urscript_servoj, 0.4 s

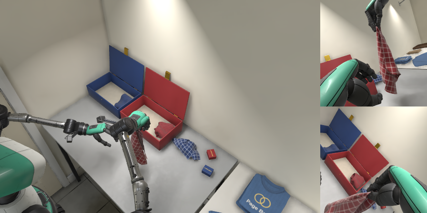R joints 120 43 -88 104 75 -66 46, 566 -66 353, 19 7 -98, 92 35 20, 0, tips 14 41 125, 22 49 125, 4 48 126, -13 47 122, -27 49 109. L joints 88 70 -98 120 53 3 45, 503 72 183, 24 -67 -71, -67 42 -62, 36, tips 15 -21 124, 21 -72 126, 4 -72 126, -12 -73 122, -28 -75 109. Torso joints 226. Base. Camera 135 -602 1205, 50 47 -73, 67 -74 -1
servoj([2.0874, 0.7573, -1.5432, 1.8156, 1.3172, -1.1510, 0.8038]) # right
rq_move(255) # right
set_thumb([0.014, 0.041, 0.125]) # right
set_index([0.022, 0.049, 0.125]) # right
set_middle([0.004, 0.048, 0.126]) # right
set_ring([-0.013, 0.047, 0.122]) # right
set_little([-0.027, 0.049, 0.109]) # right
servoj([1.5329, 1.2167, -1.7136, 2.0871, 0.9298, 0.0526, 0.7771]) # left
rq_move(160) # left
set_thumb([0.015, -0.021, 0.124]) # left
set_index([0.021, -0.072, 0.126]) # left
set_middle([0.004, -0.072, 0.126]) # left
set_ring([-0.012, -0.073, 0.122]) # left
set_little([-0.028, -0.075, 0.109]) # left
set_torso([0.226])
set_base([0.000, 0.000, 0.0000])

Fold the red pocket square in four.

servoj([2.0605, 0.7723, -1.5188, 1.7825, 1.3827, -1.1017, 0.6608]) # right
set_thumb([0.018, 0.064, 0.116]) # right
set_index([0.020, 0.037, 0.121]) # right
set_middle([0.005, 0.041, 0.123]) # right
set_ring([-0.013, 0.048, 0.122]) # right
servoj([1.5372, 1.1882, -1.7115, 2.0629, 1.0045, 0.0405, 0.8568]) # left
set_thumb([0.015, -0.022, 0.124]) # left
set_index([0.021, -0.072, 0.125]) # left
set_middle([0.004, -0.073, 0.125]) # left
set_ring([-0.012, -0.074, 0.122]) # left
set_base([0.000, 0.000, -0.0002])
